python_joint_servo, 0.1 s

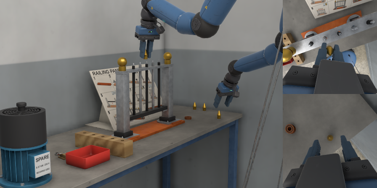R joints 22 3 68 -6 -42 11, 502 -399 79, 44 -25 -86, -49 -87 0, 56. L joints -15 32 81 3 -98 -13, 640 49 349, 22 -12 -97, -49 -87 0, 19. Torso joints 822. Base. Camera -434 1479 483, 60 -78 -17, -79 -61 -1
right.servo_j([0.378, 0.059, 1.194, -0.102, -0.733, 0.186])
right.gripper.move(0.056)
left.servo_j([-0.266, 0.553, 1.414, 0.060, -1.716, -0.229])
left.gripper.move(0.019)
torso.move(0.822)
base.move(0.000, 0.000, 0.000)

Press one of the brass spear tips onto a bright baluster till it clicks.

right.servo_j([0.378, 0.057, 1.199, -0.101, -0.735, 0.185])
left.servo_j([-0.247, 0.608, 1.332, 0.064, -1.687, -0.248])
left.gripper.move(0.000)
